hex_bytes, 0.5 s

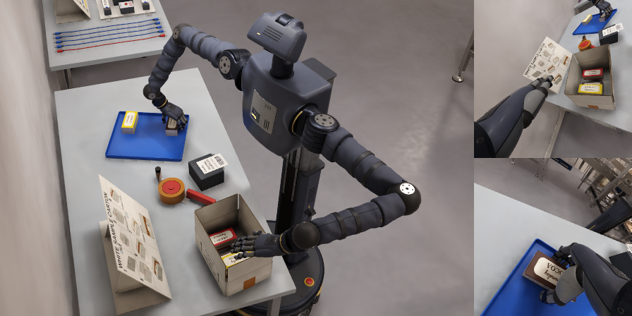R -265 1615 1819, -13 99 11, 99 14 -5, 67, tips 15 6 124, 21 88 126, 4 89 125, -13 89 121, -28 90 109. L 115 1307 869, 0 100 0, 92 0 -40, 30, tips 55 -104 74, 27 -144 97, 4 -153 102, -17 -144 98, -40 -122 85. Base. Camera 1648, 1 71 70, 100 -2 0

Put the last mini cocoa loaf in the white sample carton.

8008008008008008009F57FF8C180180073A80180073380180072E801803735805800800800800800800B0A800800800800800800800800800800800800800800800800800800
